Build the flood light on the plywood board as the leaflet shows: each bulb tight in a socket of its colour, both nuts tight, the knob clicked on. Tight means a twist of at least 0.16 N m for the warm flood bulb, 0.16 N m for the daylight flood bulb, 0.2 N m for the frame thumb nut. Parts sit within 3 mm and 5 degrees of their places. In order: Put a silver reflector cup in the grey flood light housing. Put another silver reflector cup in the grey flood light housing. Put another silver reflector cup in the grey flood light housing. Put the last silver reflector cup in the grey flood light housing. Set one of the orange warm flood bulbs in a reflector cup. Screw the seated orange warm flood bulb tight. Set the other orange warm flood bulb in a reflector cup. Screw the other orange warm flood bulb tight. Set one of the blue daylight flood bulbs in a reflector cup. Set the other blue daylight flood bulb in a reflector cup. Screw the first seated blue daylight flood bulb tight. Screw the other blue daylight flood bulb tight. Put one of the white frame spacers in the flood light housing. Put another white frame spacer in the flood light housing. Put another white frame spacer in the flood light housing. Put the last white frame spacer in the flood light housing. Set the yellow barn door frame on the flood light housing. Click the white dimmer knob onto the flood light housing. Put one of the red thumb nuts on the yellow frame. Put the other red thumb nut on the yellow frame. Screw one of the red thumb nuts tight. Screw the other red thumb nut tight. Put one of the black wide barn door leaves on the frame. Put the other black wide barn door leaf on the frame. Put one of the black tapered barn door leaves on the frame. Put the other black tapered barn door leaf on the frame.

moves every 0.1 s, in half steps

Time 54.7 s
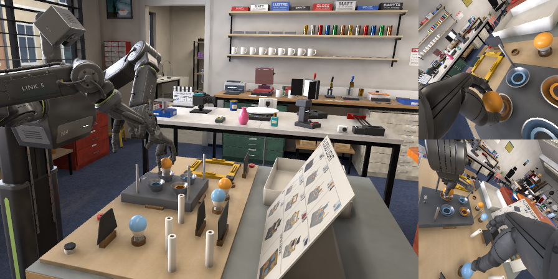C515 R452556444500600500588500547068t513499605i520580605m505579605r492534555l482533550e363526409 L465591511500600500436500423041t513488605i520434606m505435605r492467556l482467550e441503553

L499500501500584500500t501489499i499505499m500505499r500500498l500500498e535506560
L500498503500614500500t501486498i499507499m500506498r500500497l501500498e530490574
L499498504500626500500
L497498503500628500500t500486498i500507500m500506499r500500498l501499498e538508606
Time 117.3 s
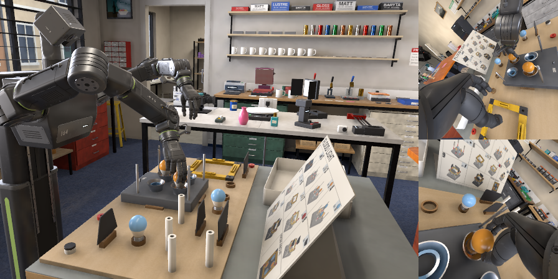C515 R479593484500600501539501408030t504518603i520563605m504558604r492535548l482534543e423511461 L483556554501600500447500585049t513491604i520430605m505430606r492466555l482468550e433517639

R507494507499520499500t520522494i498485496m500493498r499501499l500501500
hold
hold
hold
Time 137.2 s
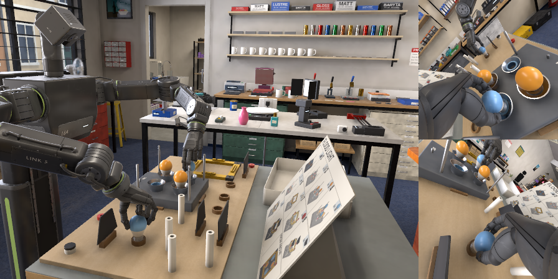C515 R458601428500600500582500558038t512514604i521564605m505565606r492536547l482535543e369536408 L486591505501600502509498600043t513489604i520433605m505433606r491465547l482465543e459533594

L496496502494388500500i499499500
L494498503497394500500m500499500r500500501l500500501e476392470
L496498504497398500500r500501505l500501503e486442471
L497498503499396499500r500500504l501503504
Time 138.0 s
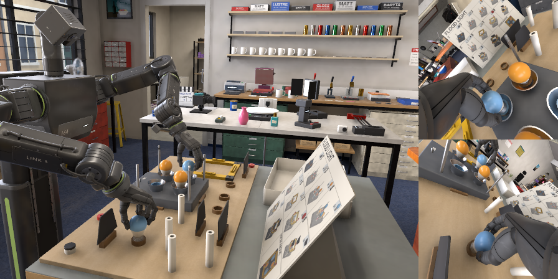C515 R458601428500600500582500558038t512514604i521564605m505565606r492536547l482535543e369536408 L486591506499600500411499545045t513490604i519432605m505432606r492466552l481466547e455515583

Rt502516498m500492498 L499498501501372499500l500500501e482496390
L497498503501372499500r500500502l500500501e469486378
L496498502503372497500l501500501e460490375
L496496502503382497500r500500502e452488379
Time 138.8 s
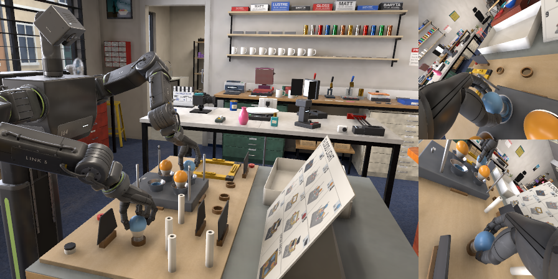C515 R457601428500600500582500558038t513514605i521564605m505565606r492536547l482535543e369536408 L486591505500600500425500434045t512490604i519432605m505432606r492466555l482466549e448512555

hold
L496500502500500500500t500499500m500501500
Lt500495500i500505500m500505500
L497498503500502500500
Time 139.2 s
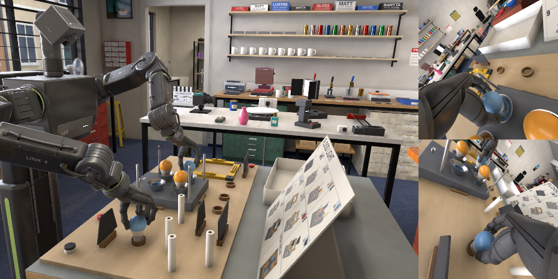C515 R457601428500600500582500558038t513514605i521564605m505565605r492536547l482535543e369536408 L486591505500600501425500434043t513489604i519433605m505433606r492466555l482467550e448512555

L500498503500504500500t500495500i500505500m500505500
Lt500498500i500501500m500502500
L499500501500532500500t500492499i500503499m500503499r500500499l500500499e511500527
L499500501499576501500t501486498i500505499m500505498r500500497l501500498
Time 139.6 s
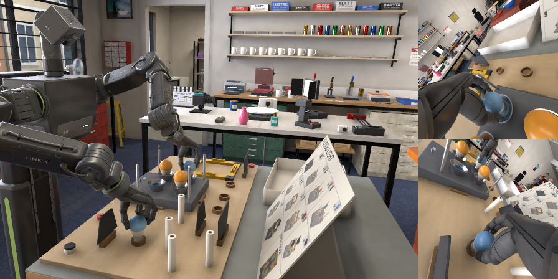C515 R457601428500600500582500558038t513514605i521564605m505565605r492536547l482535543e369536408 L486591505500600501422501438040t513488605i520435606m505435606r492466555l482467550e448512556

L497500503499614501500t501485498i500506499m500506498e530488594
L497498503499636501500i500507499m500507498l501500498e543512624
L497498503497642500500t501485497r500500498l501500498
L497498503497644500500i499507499m500507498r500500498
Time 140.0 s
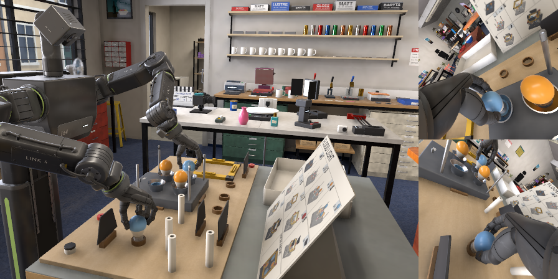C515 R457601428500600500582500558038t513514605i521564605m505565605r492536547l482535543e369536408 L486591505499600501400499503038t513486605i520436605m505436605r492466552l483467547e453512573

L497498503499642499500r500500498l500500498
L496500502500638500500
L497500503499632501500r500500498l500500498
L499498504496622502500e509538552
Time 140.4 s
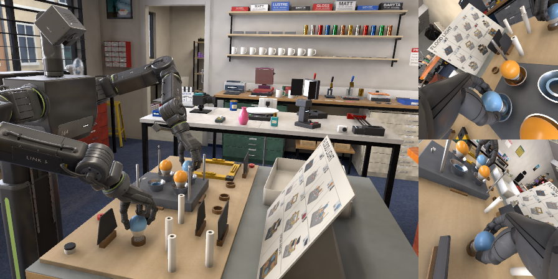C515 R458601428500600500582500558038t513514605i521564605m505565605r492536547l482535543e369536408 L485591505499600503432498573037t513485604i520435605m505435605r492466550l482467545e456516589

L500498503494614500500t500488498m500509498r500500498l500499499
L501498501496614499500
L499498501497624500500
L500498503497634503500e516606463
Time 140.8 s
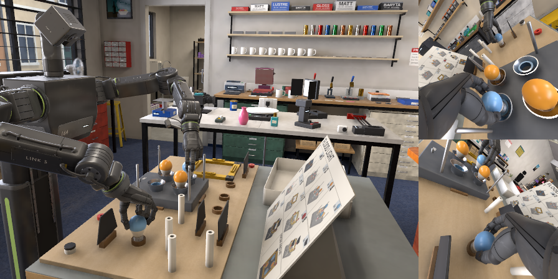C515 R457601428500600500582500558038t513514605i521564605m505565605r492536547l482535543e369536408 L486591505501600502483498599037t513486604i520436605m505436605r492466549l482466544e458529595

L497498503496642504500t499486498m501507499r500499499l500499499
L496498502496616504500
L496498502494572503500
hold
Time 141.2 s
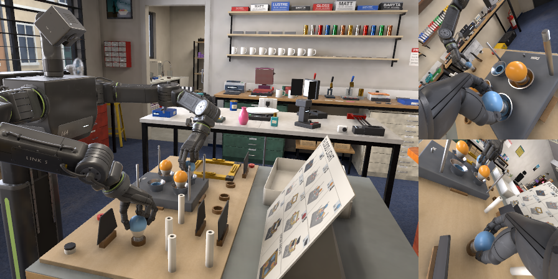C515 R458601428500600500582500558038t513514605i521564605m505565605r492536547l482535543e369536408 L486591505500600500556500583038t513486605i520436605m505436605r492465548l482466543e460540585

L497498503500510500500r500499499
hold
L497498503
Lt499490499i499505500m500505499
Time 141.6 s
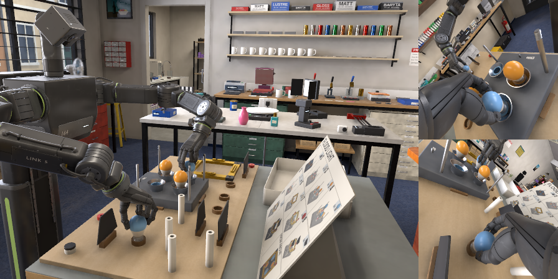C515 R458601428500600500582500558038t513514605i521564605m505565605r492536547l482535543e369536408 L486591505500600500559500580038t513486605i520436605m506436605r492465547l482465543e460541583

L497498503500498500500t500497500i500501500m500501500
L497498503500488500500t500501500i500499500m500499500
L497498503500454500500t500501500i500498500m500498500e500484538
Re503504500 L499498504500416500500t500501500i500498500m500498500
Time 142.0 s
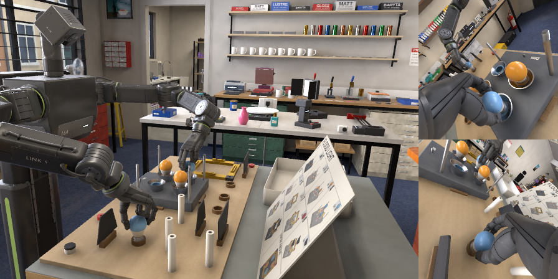C515 R458601428500600500582500558038t513514605i521564605m505565605r492536547l482535543e369536408 L486591505500600501548499588042t512489605i520434605m505434606r492465547l482465543e460540585

L497498503500388500500t500502500i500497500m500497500
L497498503499378499500e489418553
L496496502496382499500
L496496502496388499500r500500501l500501502
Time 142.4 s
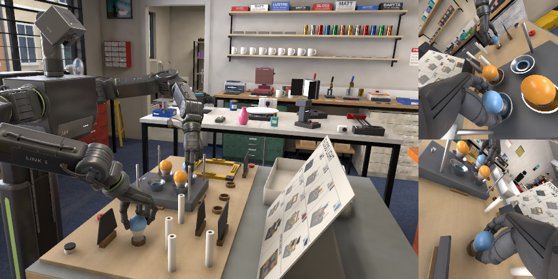C515 R457601428500600500582500558038t513514605i521564605m505565605r492536547l482535543e369537408 L486591505501600502482498598046t512490605i520432605m505432606r492465547l482465543e458528595

L494496503494394500500r500501505l500501504e478398468
L496496504497398500500e486442471
L497496503497396500500t500499500r500501503
L500498500499388499500r500500502l500500501
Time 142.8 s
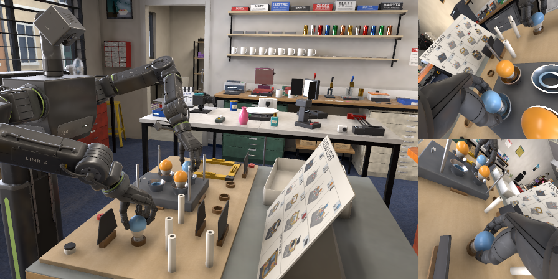C515 R457601428500600500582500558038t513514605i521564605m505565605r492536547l482535543e369537408 L485591506499600501430499571046t512490605i520432605m505431606r492466552l482466547e455516591

L501496499497380497500l500500501
L500496500500374497500r500500502l500500501e496498414
L500496500500372497500r500501503l501501503e489498400
L499498501501372499500e481494389
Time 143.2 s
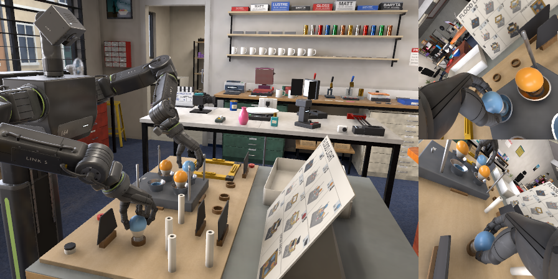C515 R457601428500600500582500558038t513514605i521564605m505565605r492536547l482535543e369537408 L486591505499600499400499508045t512490605i520432605m505431606r492466554l482467549e455515579

Rt500516496 L497498503501372499500l500500501e469488378
L496498502501372499500l500500501e460490375
L496496502503384497500e455492381
L494496500503420500500
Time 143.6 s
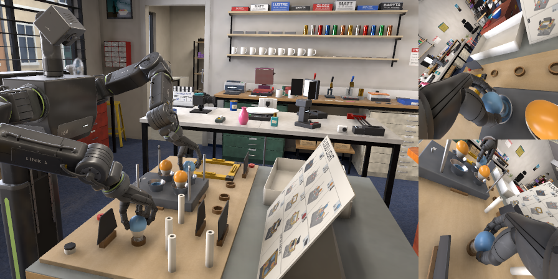C515 R457601428500600500582500558038t512514604i521564605m505565605r492536547l482535543e369537408 L486591505500600500418500443046t512490605i520432605m505431606r492467555l482467550e450513560

Le479500453
hold
L496498504500496500500
hold
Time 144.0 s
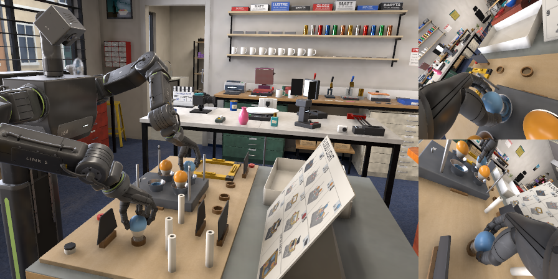C515 R458601428500600500582500558038t512514604i521564605m505565605r492536547l482535543e369537408 L486591505500600500425500434045t512490605i520432605m505431606r492467555l482467550e447512554

L497500503
Lt500499500i500501500m500502500
L499500501500502500500t500495500i500505500m500506500
Rt502516497
L497498503500504500500t500495500i500505500m500506500
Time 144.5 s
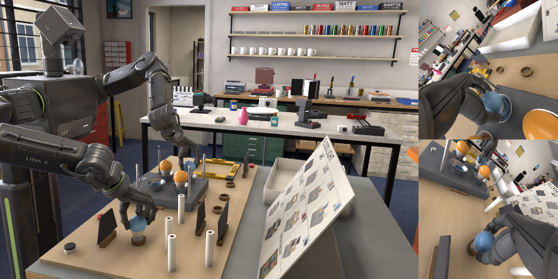C515 R458601428500600500582500558038t512514604i521564605m505565605r492536547l482535543e369537408 L486591505500600500425500434040t512487605i520435606m505435606r492467555l482467550e447512554

L497498503500506500500t500497500i499501500m500502499
L497498503500536500500t501492498i499503499m500504498r500499499l500500498e517504532
L497500503500580500500t501487498i499506499m500507498r500500497
L499500504500616500500t501486498i499507499m500508498l501500498e535496598
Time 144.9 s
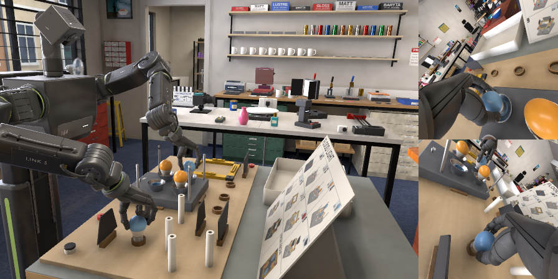C515 R457601428500600500582500558038t513514604i521564605m505565605r492536547l482535543e369537408 L486591505500600501410500456038t513486604i520435605m505435605r492466554l482467549e449512559

L497498503500636500500t500486498i500508499m500508498l501500498e543516627
L497498503499642501500i500507499r500500498
L497498503499644501500r500500498l500500498
L497498503497642500500r500500498l500500498e517520608
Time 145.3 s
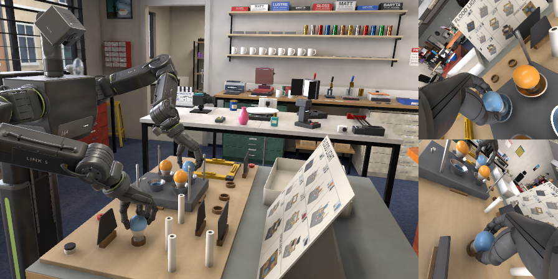C515 R458601428500600500582500558038t513514604i521564605m505565605r492536547l482535543e369537408 L486591505499600501403499525038t513486605i520436605m505436605r492467552l483467547e455514579

L496500504497638500500
L496500504497630500500t499486497r499500498l500500498
L499498504497620500500e510540548
L501498501497612500500
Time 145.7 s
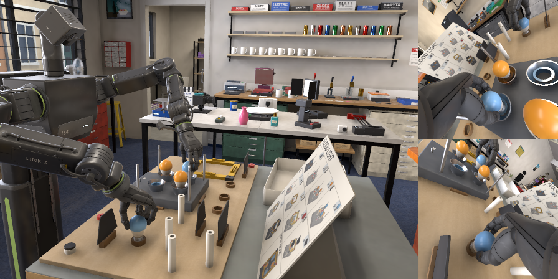C515 R458601428500600500582500558038t513514604i521564605m505565605r492536547l482535543e369537408 L485592506500600502447498585037t512485604i521435605m505435605r492467550l482467545e456517592

L501498501497616500500t501488498m500509498r500499498l500499499
L500498503496626502500
L500498503497636503500e514606461
L497498503496640504500
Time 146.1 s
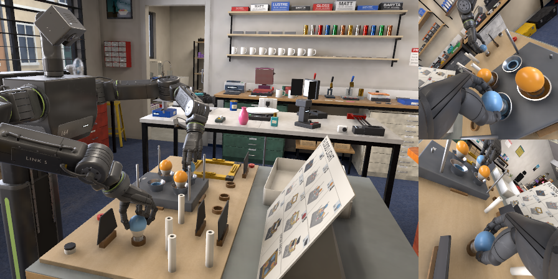C515 R457601428500600500582500558038t513514604i521564605m505565605r492536547l482535543e368537408 L486592505501600502514498599038t514486604i521435605m505436605r492466548l482466544e459534593

L496498502496612504500
L496498502496568504500t498487497r500499499l500499499
hold
hold
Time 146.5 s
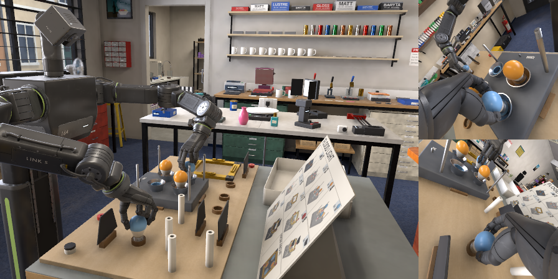C515 R458601428500600500582500558038t513514604i521564605m505565605r492536547l482535543e369537408 L486592505500600500559500580038t513486604i521436605m505436605r492465547l482465543e460541584

hold
Lt499486498m500507499r500499500
Lt499491499i499504500m500505499
L497498503500498500500t500498500i500501500m500501500r499500500
L497498503500486500500t500501500i500499500m500499500r500501500
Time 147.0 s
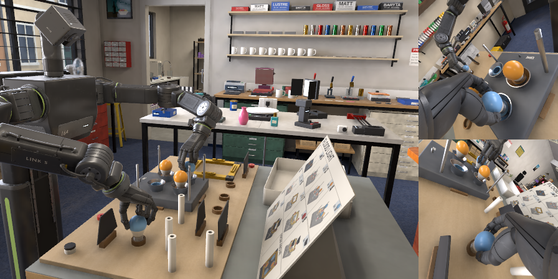C515 R457601428500600500582500558038t513514604i521564605m505565605r492536547l482535543e369537408 L486592505500600500559500581039t513487604i521436605m505436605r491465547l482465543e460541583

Re503500500 L497498503500448500500t500501500i500498500m500498500e500482541
L499498504500412500500t500501500i500497500m500498500
L497498503499386499500t500501500m500498500e495442570
Re504496501 L497496503499380499500i500498500m500498500
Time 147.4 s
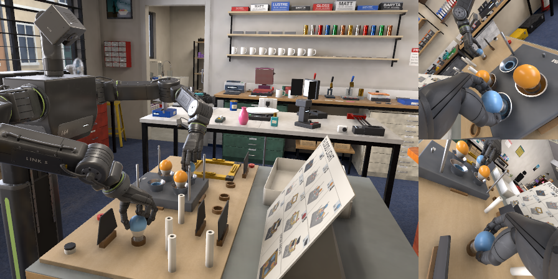C515 R458601428500600500582500558038t513514604i521564605m505565605r492536547l482535543e369537408 L486592505501600502514498599043t512489604i521433605m505433605r492465547l482465543e459536592

L496496502496384499500r500500502l500500501
L496496502494392500500r500501505l500501503
L494498503497398500500r500501504l501502504e478402468
L494498503497400500500i499500500l501501504e486448471
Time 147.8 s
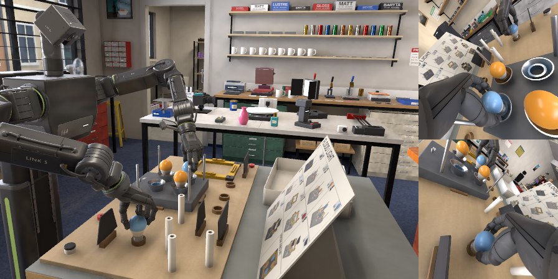C515 R457601428500600500582500558038t513514604i521564605m505565605r492536547l482535543e369536408 L486592505500600501454499589044t512489604i521432605m505432605r492466551l482467546e456518592

L497496503499396499500r500499503l500500503
L499496501497388497500r500499503l500500503
L501496501497380497500l500500501
L500496500500374497500r500500502l500500501e496498414
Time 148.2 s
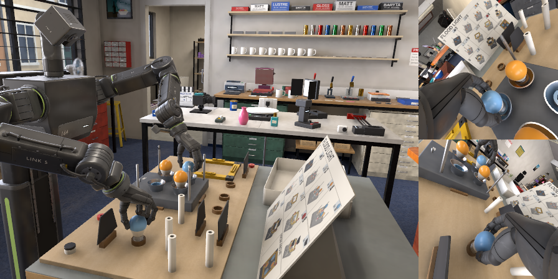C515 R458601428500600500582500558038t513514604i521564605m505565605r492536547l482535543e369537408 L485592506499600500414499551045t512489604i520432605m505432605r492466554l482467549e456515586

L500496500500372497500l500500501e491498398
L499498501501372499500e482494387
L496498502501372499500e469488378
L497498503501372499500e460492375
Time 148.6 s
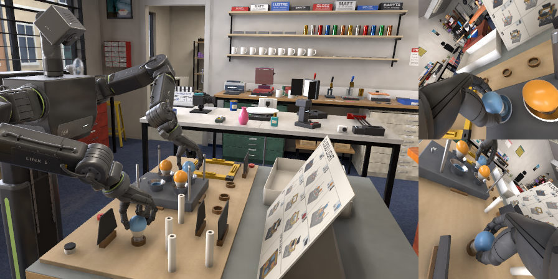C515 R457601428500600500582500558038t513514604i521564605m505565605r492536547l482535543e369537408 L486592505499600499404499472045t512490604i520432605m505432605r492466555l482467550e453514570

L496498502501384499500e453492383
L496496502501420499500
hold
hold
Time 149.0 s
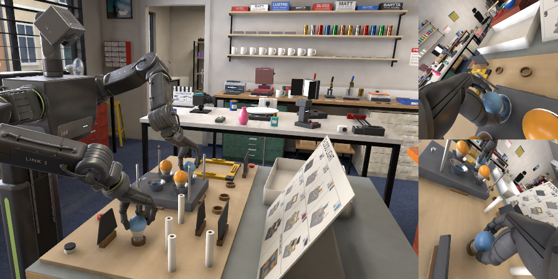C515 R457601428500600500582500558038t513514604i521564605m505565605r492536547l482535543e369537408 L486591505500600500424500435045t512490604i520432605m505432605r492466555l482467550e448513555

L496498504501496501500
hold
L496500502
Lt500499500i500501500m500501500
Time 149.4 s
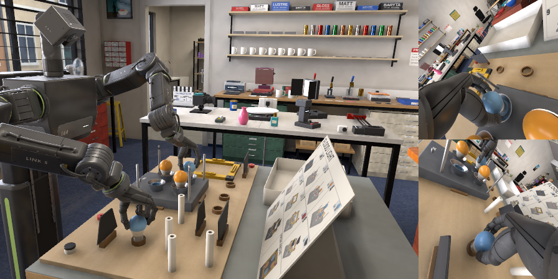C515 R457601428500600500582500558038t513514604i521564605m505565605r492536547l482535543e369537408 L486592505500600500425500434045t512490604i520432605m505432605r492466555l482467550e448513555

Lt500495500i500505500m500505500
L499498504500502500500
L499498504500504500500t500495500i500505500m500505500
L497498503500506500500t500497500i500501500m500501500
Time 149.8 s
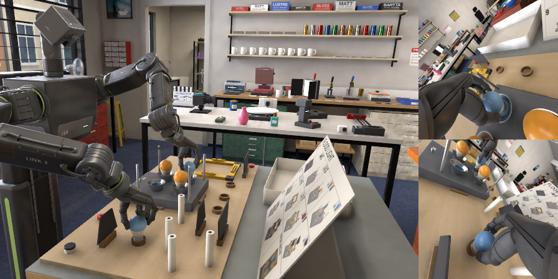C515 R458601428500600500582500558038t513514604i521564605m505565605r492536547l482535543e369537408 L486592505500600501424500435040t512488605i520435606m505435606r492466555l482467550e448513555

L499500501500536500500t501491499i500503499m500503499r500500499l500500499e512498528
L499500501500580500500t501486498i500505499m500505498r500500497l501500498
L499500501499618501500i499507499m500507498e533492596
L497498503499636501500t500486497i499508499m500507498l501500498e543516627
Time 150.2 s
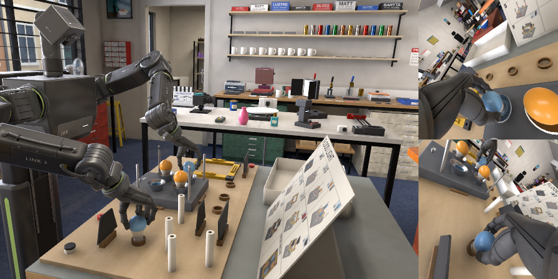C515 R457601428500600500582500558038t513514604i521564605m505565605r492536547l482535543e369537408 L486592505499600501403500474038t513486604i520436605m505436605r492466553l483467548e450511563

L497498503497642500500r500500498l500500498
L497498503497644500500r500500498
L497498503499644499500t500486498r500500498l500500498e517518608
L496500504499642501500
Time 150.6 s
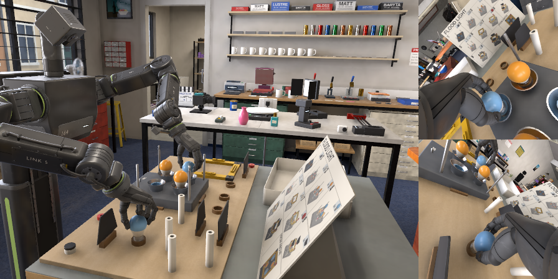C515 R458601428500600500582500558038t513514604i521564605m505565605r492536547l482535543e369537408 L486592505499600501410499544038t513486604i520436605m505436605r492466551l482467546e455515583

L496498504497634500500r499500498l500499498
L499498504497622500500e510542551
L501498501496614499500
L501498501497616500500m501508498r500499498l500499498
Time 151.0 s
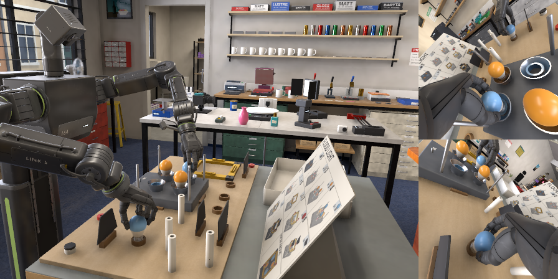C515 R457601428500600500582500558038t513514604i521564605m505565605r492536547l482535543e369537408 L485592505501600502470498595038t513486604i520436605m505435605r491466549l482466544e457520593

L500498503496626502500
L500498503496636504500e513606460
L497498503496640504500
L496498502496608504500
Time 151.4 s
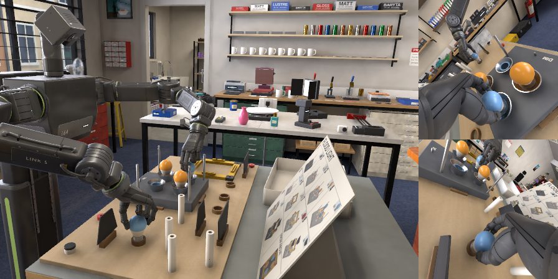C515 R457601428500600500582500558038t513514604i521564605m505565605r492536547l482535543e369537408 L486592505501600501544498590038t514486605i520435605m505436605r492465547l482465543e460538589

L496498502494564503500t498487497m500507499r500499499
hold
hold
hold
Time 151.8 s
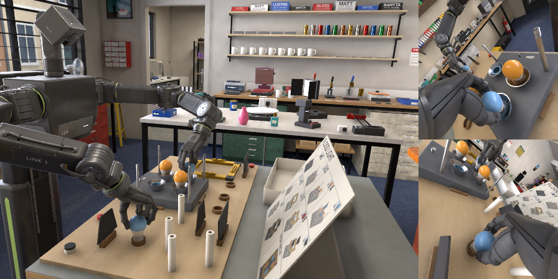C515 R458601428500600500582500558038t513514604i521564605m505565605r492536547l482535543e369537408 L486592505500600499559501580038t513486604i520436605m505436605r492464547l482465543e460541583

hold
L497498503501498499500t499491499i500504499m500504499
L497498503501490499500t500498500i500501500m500501500
L499498501501458499500t500501500i500499500m500499500e501486534
L499498501500420500500t500501500i500498500m500498500
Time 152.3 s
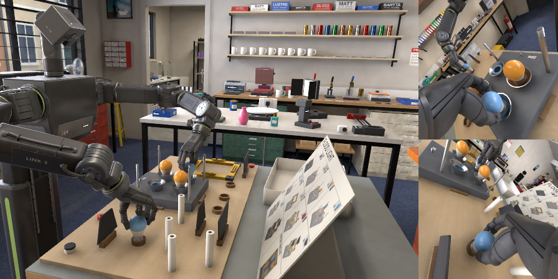C515 R457601428500600500582500558038t513514604i521564605m505565605r492536547l482535543e369537408 L486592505501600500554500584040t512488604i520435605m505435605r492464547l482465543e460541585

L497498503500390500500t500501500i500497500m500497500e495444570
L496498504497378500500t501501500
L496496504497382500500
L496496502494390500500m500499500r500500501l500500501e477378489
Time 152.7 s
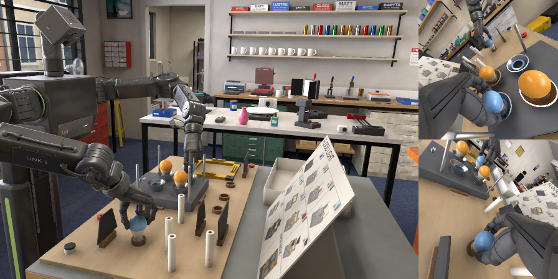C515 R457601428500600500582500558038t513514604i521564605m505565605r492536547l482535543e369537408 L486592505501600502492498600044t513489604i520433605m505433605r492464547l482465543e458529595

L496496502496398502500r500501503l500502504e476390467
L494498503497400500500r500502506l500501503e485438469
L497498503497398500500r500501504l501501505
L499496501499388499500
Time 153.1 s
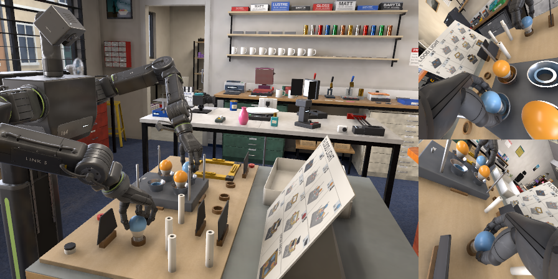C515 R457601428500600500582500558038t513514604i521564605m505565605r492536547l482535543e369537408 L485592506499600501438499579045t513489604i520433605m505432605r492466551l482466546e456516590

L501494501497380497500r500500502l501501503
L500496500500374497500
L500498500500372497500l500500501e494504404
L499498501501372499500r500500502l500500501e483496389
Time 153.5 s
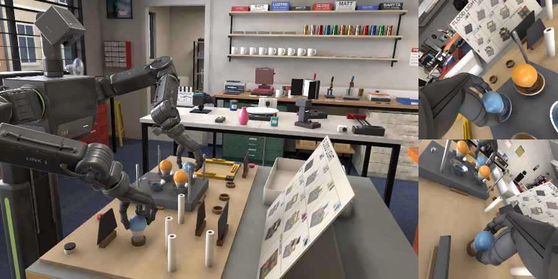C515 R457601428500600500582500558038t513514604i521564605m505565605r492536547l482535543e369537408 L486592505499600500402499521045t513489604i520432605m505432605r492466553l482467549e455516580

L497498503501372499500e472488381
L497498503501372499500r500500502e463492375
L496498502503378500500e453492377
L494496500503412500500
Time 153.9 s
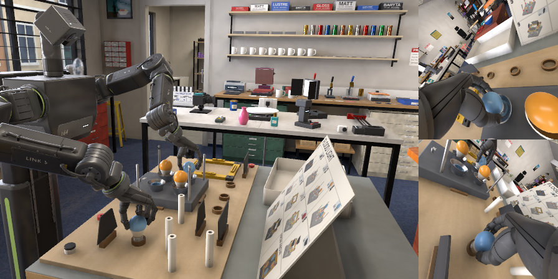C515 R457601428500600500582500558038t513514604i521564605m505565605r492536547l482535543e369537408 L486592506500600499409499459045t513490604i520432605m505432605r492466555l482467550e451513561

L494496500t499499500
hold
hold
hold
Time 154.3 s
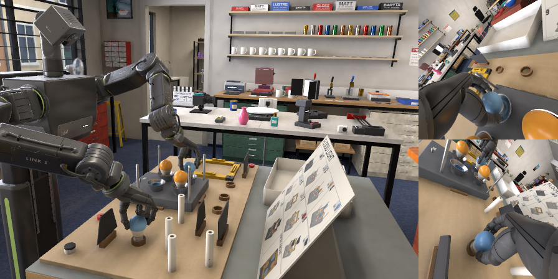C515 R458601428500600500582500558038t513514604i521564605m505565605r492536547l482535543e369537408 L486592505500600500425500434045t512489604i520432605m505432605r492466555l482467550e448513555

hold
Lt500495500i500505500m500505500
L497498503500502500500
L497498503500504500500i500505500m500505500
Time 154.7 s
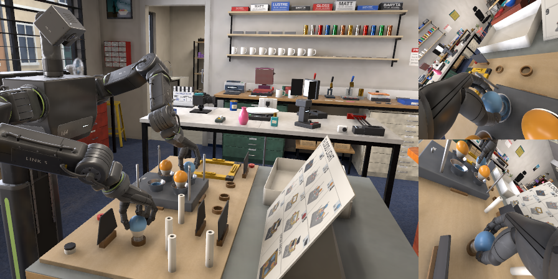C515 R457601428500600500582500558038t513514604i521564605m505565605r492536547l482535543e369537408 L486592505500600500425500434040t512487604i521435605m505434606r492466555l482467550e448513555

L497498503500512500500i499501500m500501499
L497500503500548500500t501491499i499503500m500503499r500500498l500500499e514494538
L497500503499592499500t501486498i499506499m500506498l500500498
L497500503500624500500i499507499r500500497l501500498e538500609
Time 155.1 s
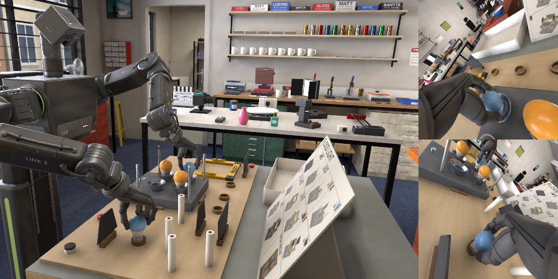C515 R457601428500600500582500558038t513514604i521564605m505565605r492536547l482535543e369537408 L486592505500600501412500453039t513486604i520435606m505435605r492466554l482467549e450512560

L497498503499640501500t500486498i499508499m500508499l501500498e544522631
L497498503499644501500r500500498l501500498
L497498503497644500500r500500498l500500498e524522624
L496498504499642499500i500507499r500500498l500500498
